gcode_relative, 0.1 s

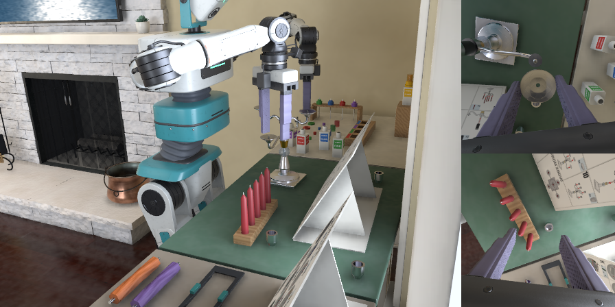R 441 -241 1079, 0 0 -100, 87 -50 0, 69. L 373 248 1017, 0 0 -100, -26 97 0, 55. Base. Camera 857 -1291 1426, -44 83 -34, 89 45 -5

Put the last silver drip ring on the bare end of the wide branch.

T2 G91 G1 X-2.4 Y-1.6 Z-1.1 A0.0 B0.0 C0.0 S47.7
